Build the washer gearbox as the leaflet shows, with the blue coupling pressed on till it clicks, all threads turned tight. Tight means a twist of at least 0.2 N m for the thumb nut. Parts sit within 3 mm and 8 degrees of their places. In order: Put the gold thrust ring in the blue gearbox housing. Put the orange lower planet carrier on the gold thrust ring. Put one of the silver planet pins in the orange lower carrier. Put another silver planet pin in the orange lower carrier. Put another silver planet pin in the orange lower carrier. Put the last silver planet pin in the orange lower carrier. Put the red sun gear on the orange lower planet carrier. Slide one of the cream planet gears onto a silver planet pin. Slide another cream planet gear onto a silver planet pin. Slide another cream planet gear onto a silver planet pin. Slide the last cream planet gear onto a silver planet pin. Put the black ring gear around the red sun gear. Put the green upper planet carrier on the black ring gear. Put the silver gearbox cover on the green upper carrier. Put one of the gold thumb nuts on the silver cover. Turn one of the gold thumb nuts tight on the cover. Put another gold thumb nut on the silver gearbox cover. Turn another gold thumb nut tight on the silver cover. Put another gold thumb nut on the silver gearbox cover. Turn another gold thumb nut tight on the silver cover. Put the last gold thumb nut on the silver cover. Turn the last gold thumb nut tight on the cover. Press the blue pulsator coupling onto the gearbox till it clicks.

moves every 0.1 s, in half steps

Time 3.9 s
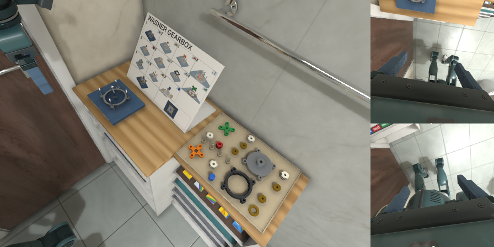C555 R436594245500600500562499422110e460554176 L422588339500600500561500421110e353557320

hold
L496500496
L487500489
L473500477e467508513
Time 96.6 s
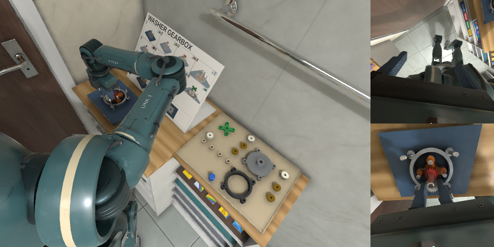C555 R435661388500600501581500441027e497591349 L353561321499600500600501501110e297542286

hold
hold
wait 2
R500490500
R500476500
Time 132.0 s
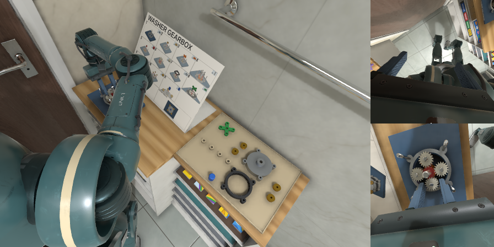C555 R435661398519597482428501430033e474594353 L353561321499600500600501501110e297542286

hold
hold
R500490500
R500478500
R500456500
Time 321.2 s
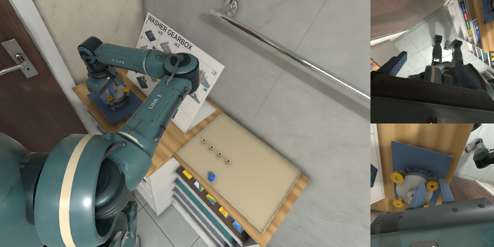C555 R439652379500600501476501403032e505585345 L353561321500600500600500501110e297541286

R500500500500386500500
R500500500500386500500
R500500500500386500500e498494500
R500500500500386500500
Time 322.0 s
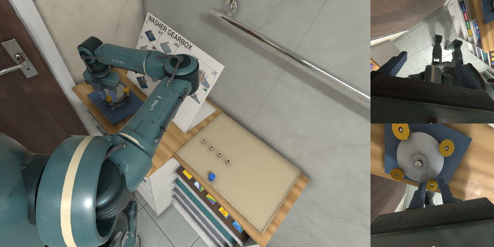C555 R439652379500600501597500477032e505586345 L353561321499600500600501501110e297542286

R500500500500386500500e500498500
R500502500500384500500
R500500500500410500500
R500500500500454498500
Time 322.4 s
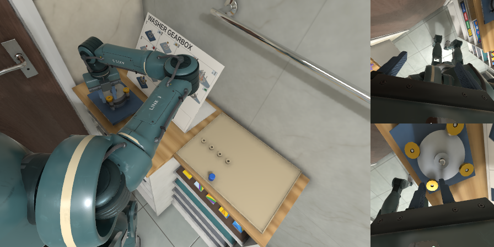C555 R439652379500600501584500554032e506586345 L353561321499600500600501501110e297542286

hold
R500500500
R500500500500502500481
hold
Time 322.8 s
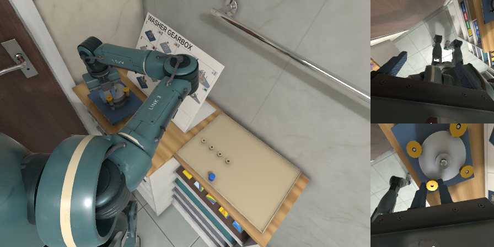C555 R439652379501600501583499556027e505586346 L353561321500600500600500501110e297542286

R500500500
hold
R500500500500524500500
R500500500500568502500
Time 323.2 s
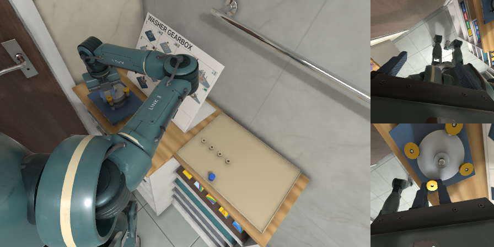C555 R439652379500600501590499544023e505586346 L353561321500600500600500501110e297542286

R500500500500602502500
R500500500500614502500e500496500
R500500500500614502500
R500500500500616502500
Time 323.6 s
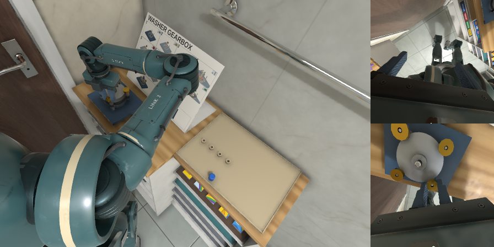C555 R439652379500600501593500464023e505586346 L353561321500600500600500501110e297541286

R500500500500616502500
R500500500500614502500
R502500500500614502500e504492498
R502500500500614502500
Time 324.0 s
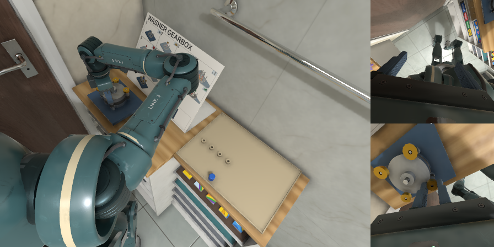C555 R439652379500600500537500407023e505586346 L353561321500600500600500501110e297542286

R502500500500616502500
R502500500500616502500
R502500500502614502500
R502500500500614500500
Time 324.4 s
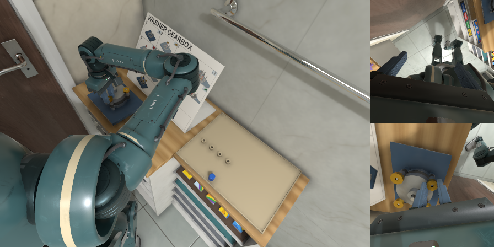C555 R439652379500600501455501411023e505585345 L353561321500600500600500501110e297542286

R502500500500614500500
R502500500500614500500e500496500
R502500500500614500500
R502500500500614500500
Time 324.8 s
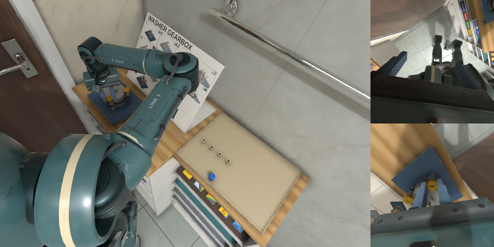C555 R439652379500600501404501473023e505585346 L353561321500600500600500501110e297541286

R502500500500616502500
R502500500500616502500e498492500
R502500500500614502500
R500500500500614502500
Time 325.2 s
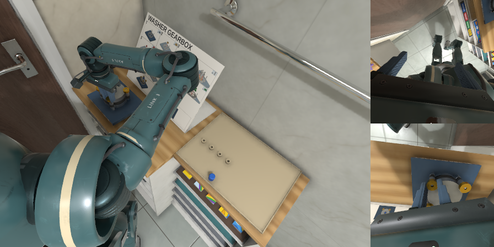C555 R439652379501600501416500554023e505584346 L353561321500600500600500501110e297542286

R500498500500616502500
R500498500500614502500
R500498500500614502500
R500498500500616502500
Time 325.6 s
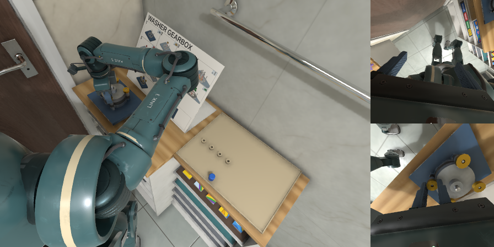C555 R439652379501600501483500599023e505584346 L353561321500600500600500501110e297542286

R500498500500590502500
R500498500500546502500
hold
hold
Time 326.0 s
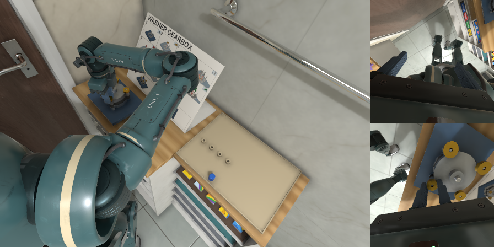C555 R439652379501600500514500599023e505584346 L353561321499600500600501501110e297542286

R500498500502500500510
R500498500502500500509
hold
hold
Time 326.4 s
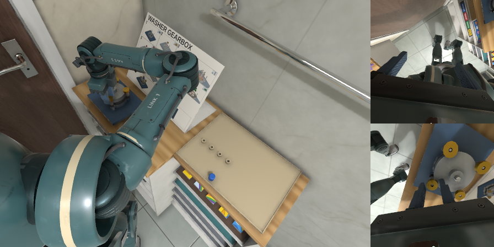C555 R439652379501600501514499599032e505584346 L353561321499600500600501501110e297542286

R500502500500492500500
R500502500500452500500e500498500
R500500500500412500500
R500500500500392500500
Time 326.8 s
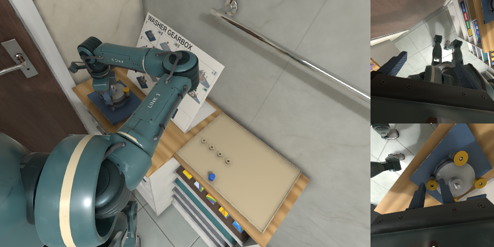C555 R439652379500600501471499596032e505584346 L353561321500600500600500501110e297541286

R500500500500388498500
R500500500500386498500e500500500
R500500500500384498500
R500500500500386500500
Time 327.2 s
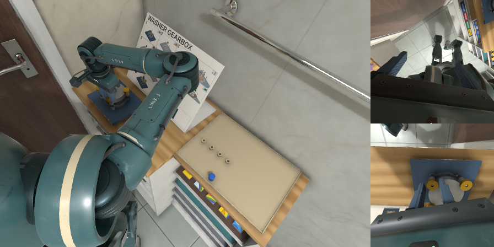C555 R439652379500600501410500543032e505584346 L353561321500600500600500501110e297541286

R500500500500386500500
R500500500500386500500e500500500
R500500498500386498500
R500500500500386498500
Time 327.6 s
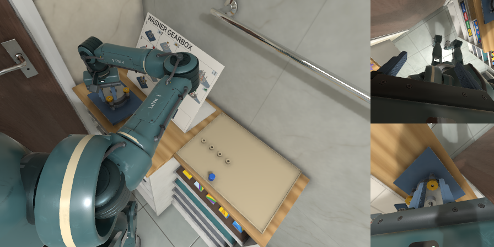C555 R439652379500600501408501462032e505585345 L353561321500600500600500501110e297541286

R500500500500386500500
R500500500500386500500
R500500500500386500500e498494500
R500500500500384500500
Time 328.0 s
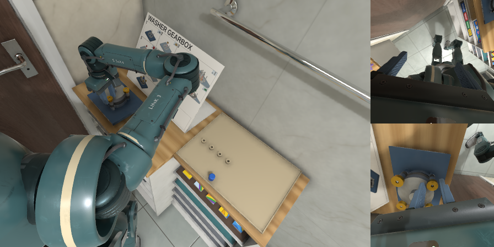C555 R439652379500600501467501406032e505585345 L353561321499600500600501501110e297542286

R500500500500386500500
R500500500502386500500
R500500500502386498500
R500500500500384498500
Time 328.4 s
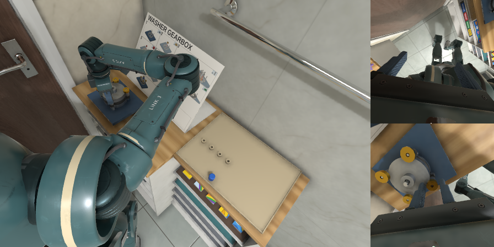C555 R439652379500600501548501412032e506586345 L353561321499600500600501501110e297542286

R500500500500388500500
R500500500500386500500e500496500
R500500500500384498500
R500500500500386498500
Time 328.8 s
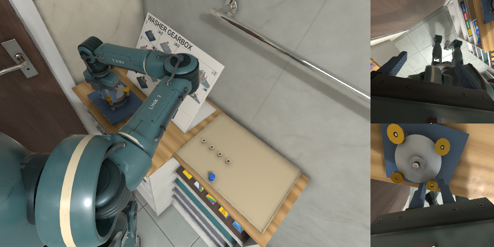C555 R439652379500600501597500477032e505586345 L353561321500600500600500501110e297541286

R500502500500388500500
R500500500500388500500
R500500500500394498500
R500500500500432498500
